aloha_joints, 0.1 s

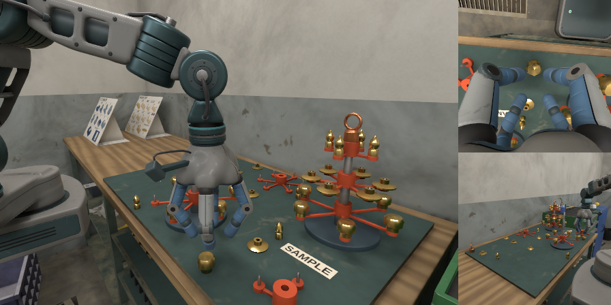R joints 121 -82 28 88 0 63 -88, 308 -411 90, 0 0 -100, 65 76 0, 47, tips 0 -33 158, 32 0 158, 0 33 158, -32 0 158. Torso joints 581. Base. Camera 87 -739 339, 61 75 -26, 78 -63 -1
[2.107, -1.426, 0.488, 1.544, -0.006, 1.107, -1.540, 0.29, 0.000, -0.033, 0.158, 0.032, 0.000, 0.158, 0.000, 0.033, 0.158, -0.032, 0.000, 0.158, 0.581, 0.000, 0.000, 0.000]

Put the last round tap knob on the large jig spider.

[2.149, -1.448, 0.507, 1.588, -0.001, 1.045, -1.564, 0.29, 0.000, -0.033, 0.158, 0.032, 0.000, 0.158, 0.000, 0.033, 0.157, -0.032, 0.000, 0.158, 0.582, 0.000, 0.000, 0.000]
